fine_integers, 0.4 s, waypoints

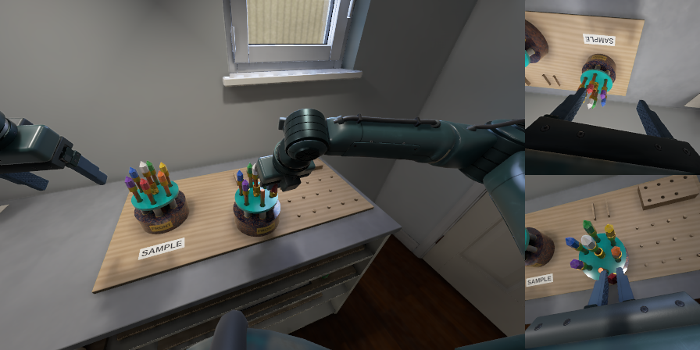R 467 -90 200, 51 10 -85, 21 -98 1, 15. L 428 306 285, 45 2 -90, -3 100 1, 90. Base. Head -8 36. Camera 116 -12 492, 80 -11 -59, -14 -99 0
46663,-8965,20010,-29597,-3138,-8341,1536,42781,30640,28460,-370,26795,158,9016,0,0,0,-1381,6340

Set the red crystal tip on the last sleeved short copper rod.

45913,-7001,21714,-29246,-4207,-8255,949,42781,30622,28508,-374,26787,154,9016,8,16,-3,-1398,6341
